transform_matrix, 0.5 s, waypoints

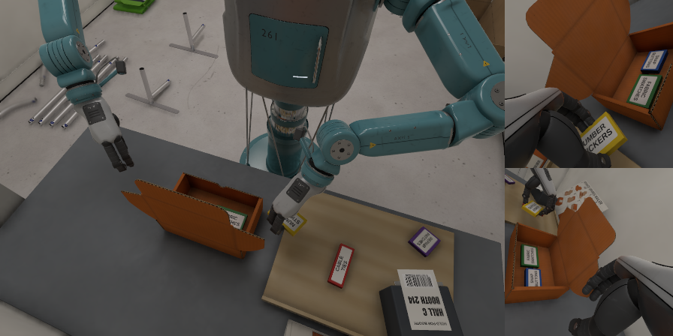R 537 -260 963, 7 7 -100, 71 70 10, 40, tips 15 19 124, 21 74 125, 4 74 125. L 521 125 876, 0 0 -100, -91 42 0, 44, tips 15 -15 124, 21 -74 125, 4 -74 125. Base. Camera 784 156 1499, -49 -20 -85, -34 94 -3
right matrix: -0.699 0.711 0.070 0.537 0.715 0.696 0.069 -0.260 0.000 0.099 -0.995 0.963; gripper: 0.040; thumb: 0.015 0.019 0.124; index: 0.021 0.074 0.125; middle: 0.004 0.074 0.125
left matrix: -0.420 -0.908 0.001 0.521 -0.908 0.420 0.001 0.125 -0.001 0.000 -1.000 0.876; gripper: 0.044; thumb: 0.015 -0.015 0.124; index: 0.021 -0.074 0.125; middle: 0.004 -0.074 0.125
base: 0.000 0.000 0.000

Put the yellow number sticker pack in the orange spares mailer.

right matrix: -0.700 0.711 0.071 0.537 0.715 0.696 0.070 -0.260 0.001 0.099 -0.995 0.963; middle: 0.004 0.075 0.125
left matrix: -0.069 -0.998 0.004 0.533 -0.998 0.069 0.000 0.010 0.000 -0.004 -1.000 0.873; gripper: 0.029; thumb: 0.016 -0.033 0.122; index: 0.021 -0.061 0.123; middle: 0.004 -0.068 0.124
